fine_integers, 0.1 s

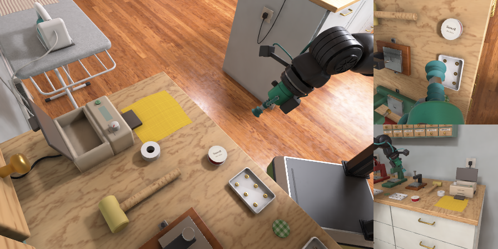R 679 207 206, 50 14 -86, -42 -83 -38, 40. Camera 817 568 613, 3 -59 -80, -99 -13 6
67899,20686,20643,-26818,7506,-6584,4000

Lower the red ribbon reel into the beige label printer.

70375,21288,15837,-26903,7462,-6178,4000
